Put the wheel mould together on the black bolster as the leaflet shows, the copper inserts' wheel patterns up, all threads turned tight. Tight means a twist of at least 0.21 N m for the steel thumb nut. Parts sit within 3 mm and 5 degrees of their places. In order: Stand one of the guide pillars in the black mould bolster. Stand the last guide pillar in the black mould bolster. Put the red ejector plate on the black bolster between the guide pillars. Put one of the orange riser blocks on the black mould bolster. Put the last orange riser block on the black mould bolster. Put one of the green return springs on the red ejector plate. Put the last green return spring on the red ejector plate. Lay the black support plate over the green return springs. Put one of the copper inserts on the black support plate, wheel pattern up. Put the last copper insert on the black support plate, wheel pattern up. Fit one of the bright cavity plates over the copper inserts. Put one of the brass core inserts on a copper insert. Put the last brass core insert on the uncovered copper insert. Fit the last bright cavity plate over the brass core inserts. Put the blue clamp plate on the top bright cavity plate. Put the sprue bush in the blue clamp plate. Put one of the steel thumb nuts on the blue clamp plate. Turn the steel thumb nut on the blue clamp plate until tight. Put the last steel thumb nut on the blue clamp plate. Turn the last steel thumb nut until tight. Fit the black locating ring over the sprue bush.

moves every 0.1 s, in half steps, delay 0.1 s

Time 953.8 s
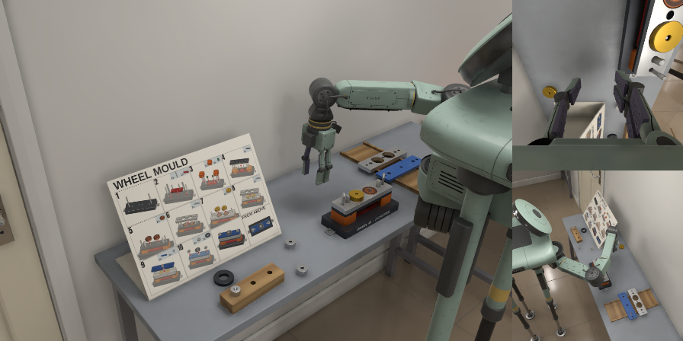C530 R536683560496600495563499422056e626629561

R396538536499500506500
R399538537
R402540536500500504500e409532515
R407544534e413536511
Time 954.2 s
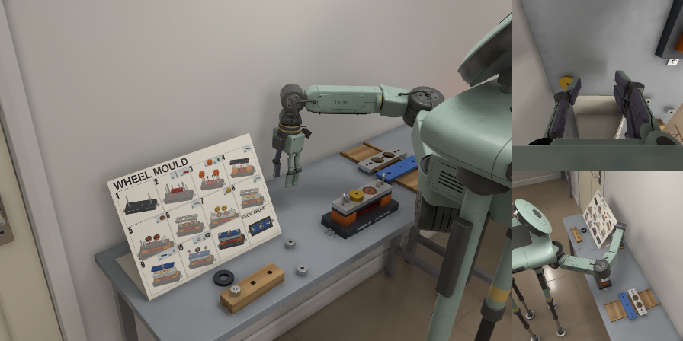C530 R515690568493600493563499422056e607635566

R420546529
R435548525
R459544515
R477540508
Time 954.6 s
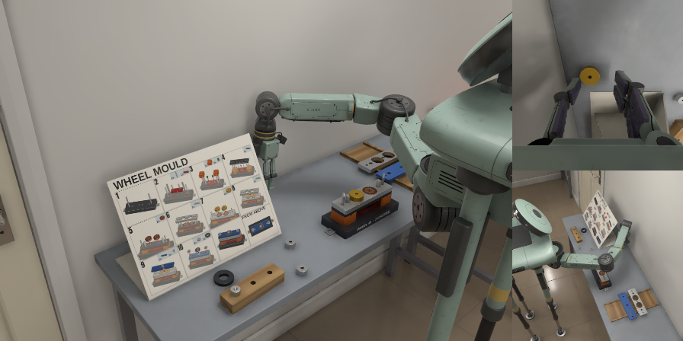C530 R501698573492599493563499422056e595639566

R490526504
hold
hold
hold
